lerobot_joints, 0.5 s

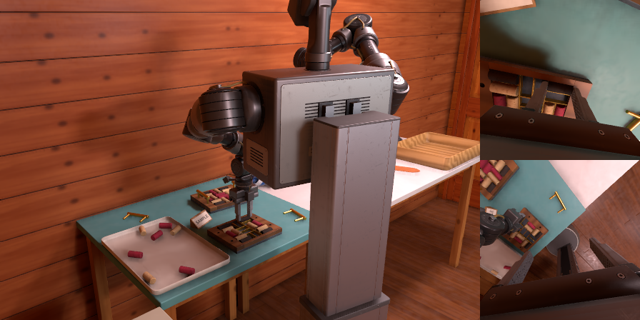R joints 120 26 -113 137 -65 12 -146, 379 -180 352, 0 0 -100, -27 -96 0, 110. L joints 73 -6 -116 65 -61 -5 -2, 494 3 40, 0 0 -100, 24 -97 0, 47. Torso joints 915. Base. Camera -851 641 766, 86 -40 -32, -43 -90 -1
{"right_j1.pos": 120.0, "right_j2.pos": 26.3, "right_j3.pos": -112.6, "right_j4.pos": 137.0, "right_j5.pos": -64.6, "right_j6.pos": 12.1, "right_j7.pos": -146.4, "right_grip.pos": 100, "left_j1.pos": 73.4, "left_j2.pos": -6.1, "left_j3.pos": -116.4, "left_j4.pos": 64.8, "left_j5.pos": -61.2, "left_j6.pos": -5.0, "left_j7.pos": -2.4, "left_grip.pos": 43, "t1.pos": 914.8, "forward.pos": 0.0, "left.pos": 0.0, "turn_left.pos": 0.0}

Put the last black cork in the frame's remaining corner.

{"right_j1.pos": 120.1, "right_j2.pos": 26.3, "right_j3.pos": -112.6, "right_j4.pos": 137.2, "right_j5.pos": -64.6, "right_j6.pos": 12.2, "right_j7.pos": -146.2, "right_grip.pos": 100, "left_j1.pos": 73.5, "left_j2.pos": -5.9, "left_j3.pos": -116.3, "left_j4.pos": 65.4, "left_j5.pos": -61.2, "left_j6.pos": -5.3, "left_j7.pos": -2.1, "left_grip.pos": 56, "t1.pos": 914.6, "forward.pos": 0.0, "left.pos": 0.0, "turn_left.pos": 0.0}
